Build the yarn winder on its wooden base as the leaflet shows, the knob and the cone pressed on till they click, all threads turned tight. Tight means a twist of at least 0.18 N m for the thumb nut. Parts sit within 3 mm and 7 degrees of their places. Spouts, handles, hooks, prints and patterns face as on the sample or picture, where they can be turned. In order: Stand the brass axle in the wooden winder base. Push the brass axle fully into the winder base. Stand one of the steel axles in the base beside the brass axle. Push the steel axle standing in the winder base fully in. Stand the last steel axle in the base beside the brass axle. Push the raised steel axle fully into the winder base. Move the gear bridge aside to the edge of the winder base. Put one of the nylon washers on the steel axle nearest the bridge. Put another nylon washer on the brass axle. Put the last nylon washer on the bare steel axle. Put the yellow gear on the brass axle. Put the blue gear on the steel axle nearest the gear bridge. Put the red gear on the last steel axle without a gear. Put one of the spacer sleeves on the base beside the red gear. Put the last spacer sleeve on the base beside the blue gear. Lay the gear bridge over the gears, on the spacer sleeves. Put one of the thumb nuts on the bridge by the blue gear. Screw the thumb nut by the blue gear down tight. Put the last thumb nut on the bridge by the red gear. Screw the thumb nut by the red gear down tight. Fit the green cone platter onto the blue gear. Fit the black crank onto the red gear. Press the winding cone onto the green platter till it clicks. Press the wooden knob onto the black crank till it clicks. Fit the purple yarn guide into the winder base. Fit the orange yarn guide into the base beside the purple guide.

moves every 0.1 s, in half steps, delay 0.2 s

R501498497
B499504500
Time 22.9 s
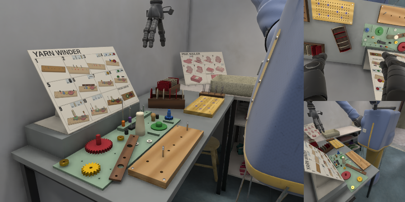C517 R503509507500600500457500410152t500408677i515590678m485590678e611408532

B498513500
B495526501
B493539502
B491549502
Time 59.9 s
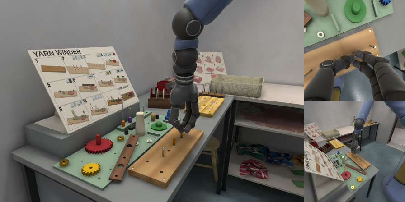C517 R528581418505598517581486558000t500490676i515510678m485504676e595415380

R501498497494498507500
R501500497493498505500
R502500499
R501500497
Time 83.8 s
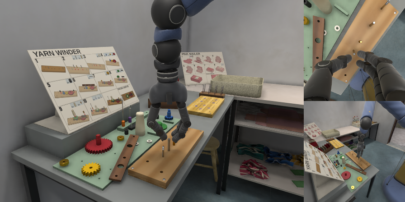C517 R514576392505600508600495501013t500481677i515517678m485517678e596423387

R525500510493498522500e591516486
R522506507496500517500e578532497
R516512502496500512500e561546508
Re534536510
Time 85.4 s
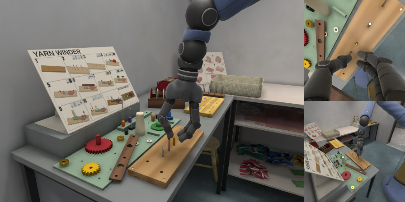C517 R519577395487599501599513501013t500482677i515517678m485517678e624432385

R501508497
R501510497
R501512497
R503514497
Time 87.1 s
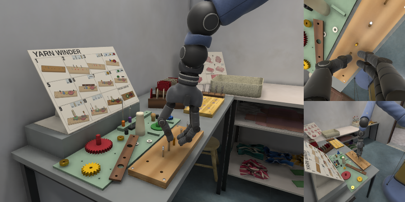C517 R519579396485599501599515501012t500482676i515517678m485517678e624435386

R500488496
R503478497t500497501
R503480497t500500499
Rt500502498
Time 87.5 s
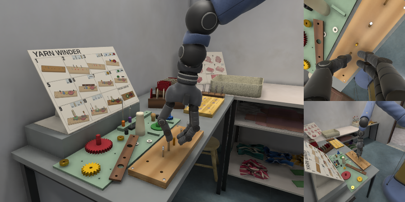C517 R519579396486599501599514501015t500480678i515517678m485517678e623434386

hold
R499498498
hold
hold
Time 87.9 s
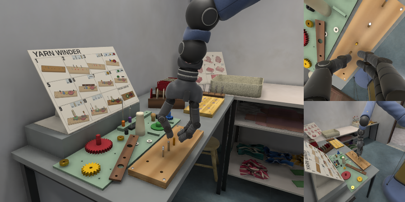C517 R519577395487599501599513501013t500481677i515517678m485517678e624432385

hold
R499496496
hold
hold
hold
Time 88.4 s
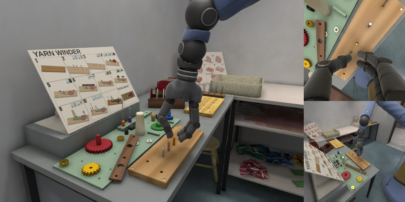C517 R519576395487599501599513501013t500481676i515517678m485517678e624432385

Rt500497502i500503502m500504502
Rt500479507i500521506m500521506
Rt500453507i500544506m500541506
Rt500443501i500560500m500559500
Rt500452494i500548495m500548495
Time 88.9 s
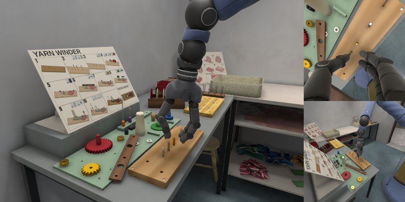C517 R519576395487599501599513501038t500469682i515529683m485529682e623432385

Rt500471493i500532493m500534493
Rt500483494
Rt500492497
hold
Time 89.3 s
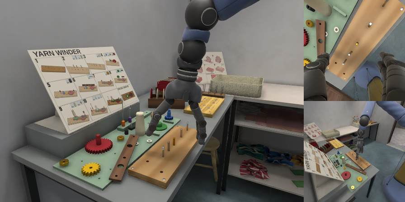C517 R519576395487599501599513501151t500412678i515586680m485586679e623432385

R493496498t500509500i500493499m500491500
R479494502t500513500i500489499m500488500
R467494504499502498500t500512500i500489500m500489500
R461492504500504496500t500509500i500489500m500489500e453502518
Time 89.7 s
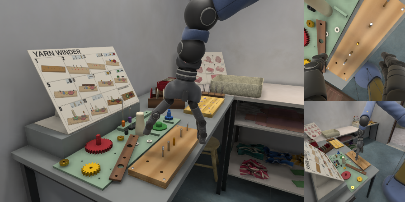C517 R518576395487599501599513501149t500413677i515585679m485584679e623432386

R459492505500504496500t500507500i500488500m500489500e448498516
R457490506501504497500t500506500i500489500m500489500e449498513
R459492505499504498500t500506500i500489500m500489500
R461492504499504496500t500507500i500489500m500489500
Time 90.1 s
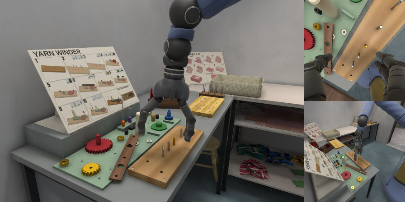C517 R509575397489599501599511499122t500425677i515570678m485570678e614432388

R459492505500504496500t500507500i500489500m500489500
R457492506501504497500t500508500i500489500m500489500
R459492505501504497500t500509500i500488500m500489500
R461492504500504496500t500509500i500488496m500488495
